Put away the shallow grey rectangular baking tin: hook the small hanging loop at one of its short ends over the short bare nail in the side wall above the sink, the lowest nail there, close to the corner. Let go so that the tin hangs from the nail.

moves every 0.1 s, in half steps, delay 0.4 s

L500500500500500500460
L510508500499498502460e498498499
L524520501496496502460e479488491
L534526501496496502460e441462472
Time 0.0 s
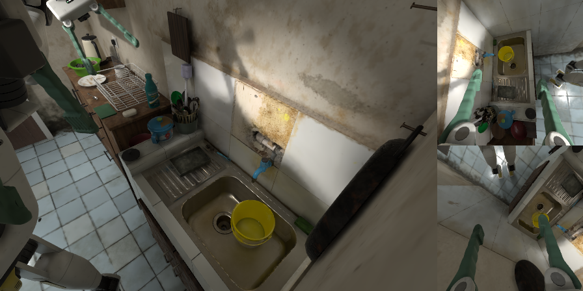C543 R452549293500600500508500600124e404470230 L434556393555580474421538452124e349537455

L536526500496494502460e420434454
L528528499496492502460e419416435
L524522501496492499460e422404421
L522518501496492499467e442404421
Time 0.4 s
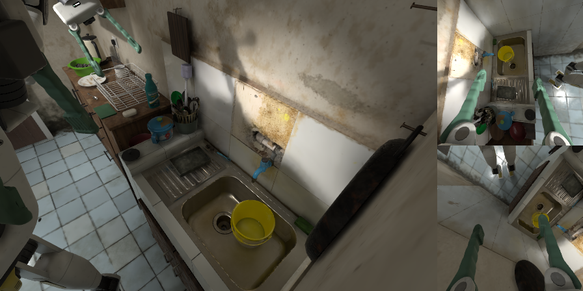C543 R452549293500600500508500600124e404470230 L438559394554580474422536450092e343532452

L520518503494492501500e471416433
L522520504494492501500e494444458
L524520505494492501500e509470484
L522522504494492501500e521490506
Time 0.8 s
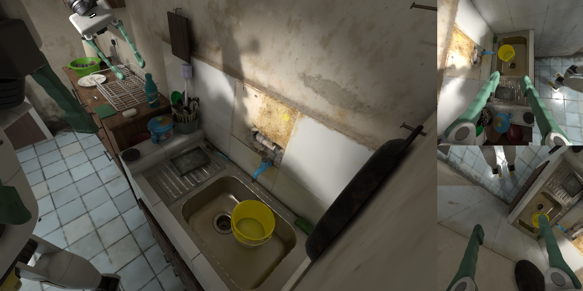C543 R452549293500600500508500600124e404470230 L444564394553581475424533444035e329511437

L528534509493488502500e541506529
L545558514492478507500e575528560
L557580521490470510500e597532564
L558590526490466510500
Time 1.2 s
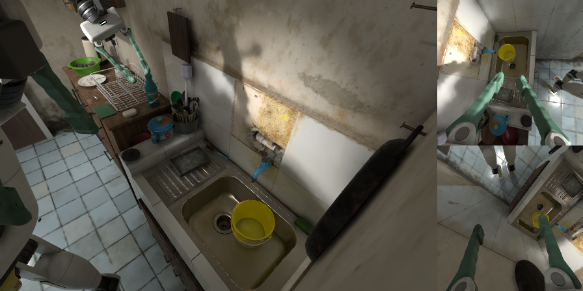C543 R452549293500600500508500600124e404470230 L448569394553581475427530439031e331503432

L551592532490466510500
L543592533491466508500
L536594535492464507500
L530596540492464507500
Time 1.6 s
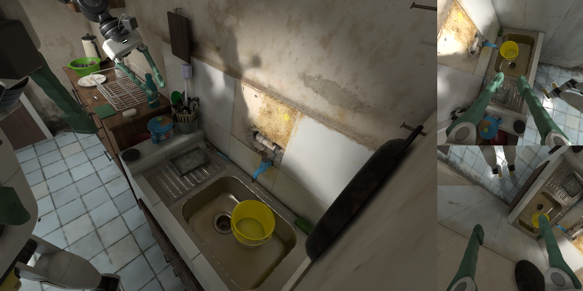C543 R452549293500600500508500600124e404470229 L459585399552583479439520424031e349508444

L526598545494464508500
L523598545494464508500
L519598545495466506500
L510598546496466505500
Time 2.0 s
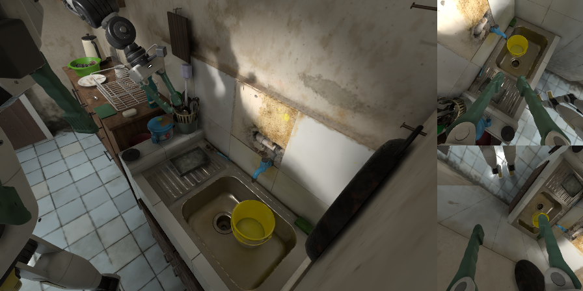C543 R452549293500600500508500600124e404470230 L467605406551585486459510409031e365515451

L505598546498466506500
L502596550499464504500
L501598551499464504500
L497598550499466504500
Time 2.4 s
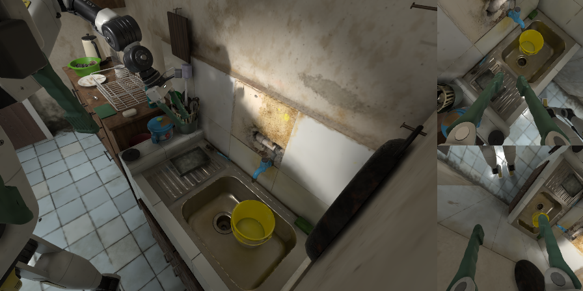C543 R452549293500600500508500600124e404470229 L472626416549587495483504402031e376527456

L494598551502466504500
L490596550502464504500
L485594549502464504500
L483594552503466502500
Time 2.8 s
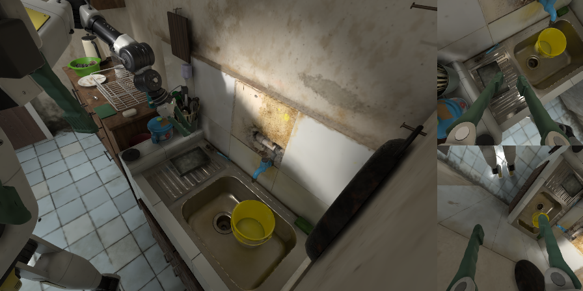C543 R452549293500600500508500600124e404470229 L472648427545589506508502400031e383541459

L480594553504466501500
L476594552507464500500
L474590551507464500500
L471586551507468500500
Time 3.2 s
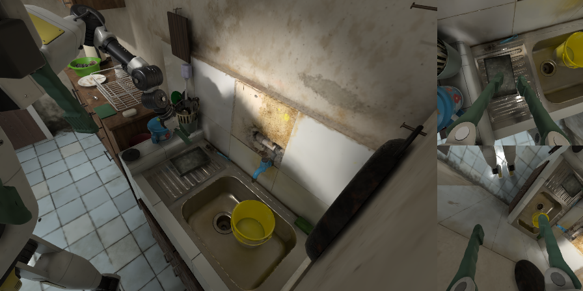C543 R452549293500600500508500600124e404470229 L469668438540590518534504406031e387556459

L472578547506474499500
L475566539506482499500
L481546528506490502500
L490520513
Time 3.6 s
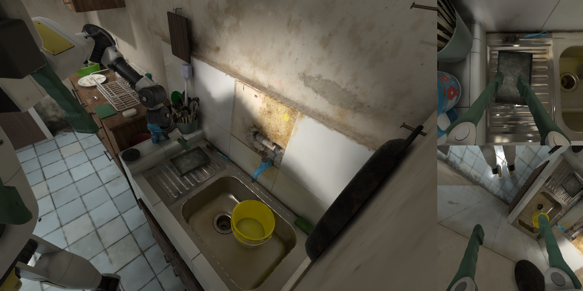C543 R452549293500600500508500600124e404470229 L463688449532589531556508418031e388570458

L499504502
hold
hold
L505518506
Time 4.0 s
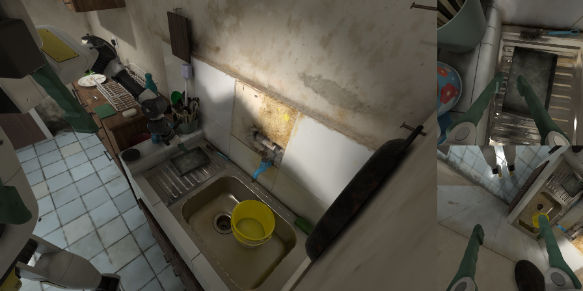C543 R452549293500600500508500600124e404470230 L459699455529589536563511423031e388577457

L509536512501502498500
L510544513
L512542514
L510534513
L507524510
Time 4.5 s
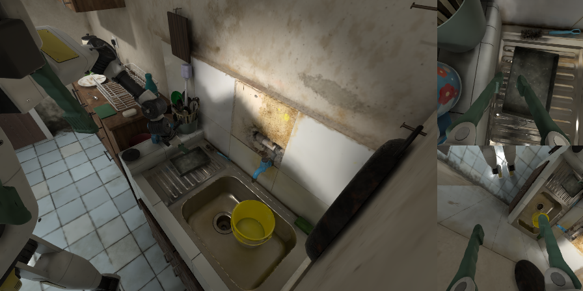C543 R452549293500600500508500600124e404470230 L460701456529589537563511423031e388581456

L504512505
hold
hold
L498500499498500499469
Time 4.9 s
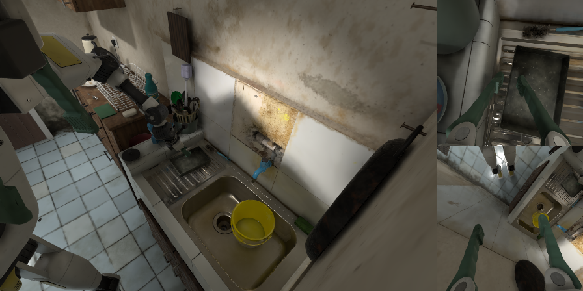C543 R452549293500600500508500600124e404470230 L462709459529588537563511423031e389587454

hold
L500500500
hold
hold
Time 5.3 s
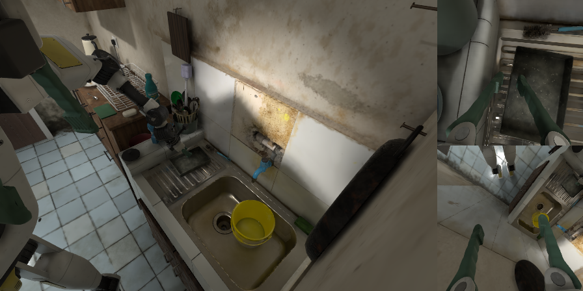C543 R452549293500600500508500600124e404470230 L463710459530588537563511423031e389587454

hold
hold
hold
hold
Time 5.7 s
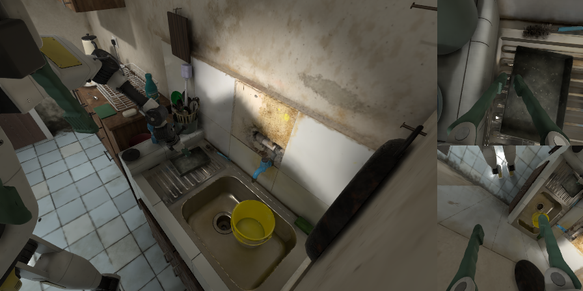C543 R452549293500600500508500600124e404470230 L462710459530588536563510423003e388587454

hold
L496472492
L492442481498498499500
L493418472498490496500
L496412462498482496500
L507416458497474498500
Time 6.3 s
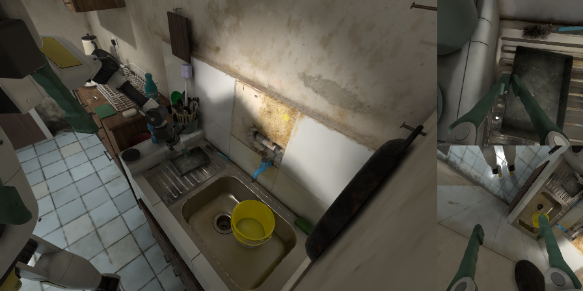C543 R452549293500600500508500600124e404470230 L462710459530588536563510423002e388585455

L513426457494472501500
L517432458490470503500
L523436457489470504500
L523442457489472504500
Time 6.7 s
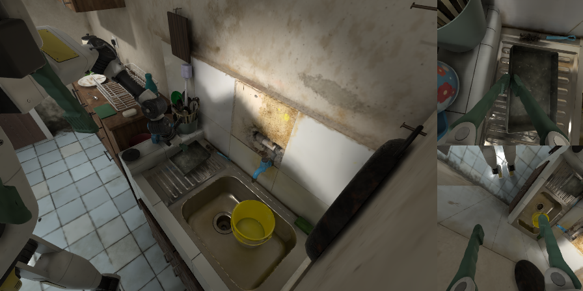C543 R452549293500600500508500600124e404470230 L461692452530588538569507428002e389576457

L518458466492480504500e543520483
L514474478493488502500e537492491
L512482484494490501500e532474497
L509484484496492502500e531470499
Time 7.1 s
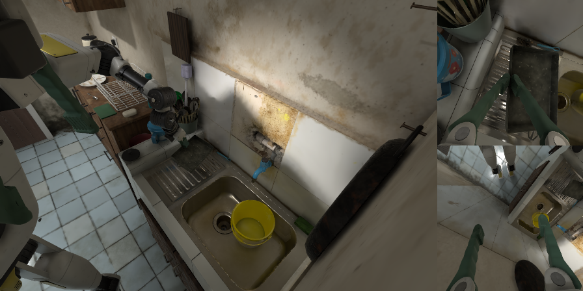C543 R452549293500600500508500600124e404470230 L465678442521591536583503444002e396582454

L509480484496492499500e527468498
L508482486494492501500e524468498
L509484484494492501500e525470497
L511480483494492501500e526470495
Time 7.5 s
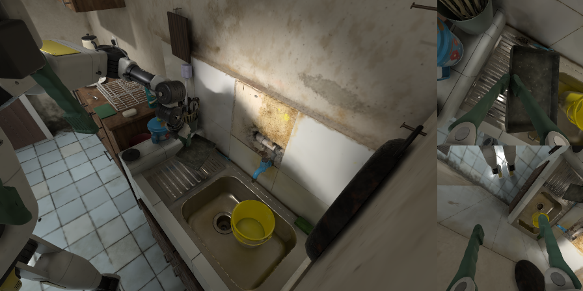C543 R452549293500600500508500600124e404470230 L468673438516593534588502452002e404578453

L512480481494490501500e528470493
L514478478494488501500e528470493
L518476476493488500500e530468490
L517476475492490501500e527470491
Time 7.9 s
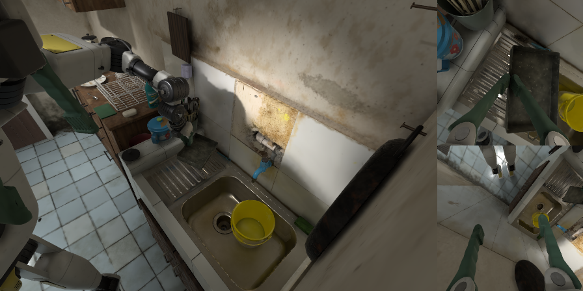C543 R452549293500600500508500600124e404470230 L470669434514594532591501458002e409572452

L518474476493490500500e526472489
L522470471492486501500e530470487
L534460455487480500500e544462478
L544450443486476499500e548456474
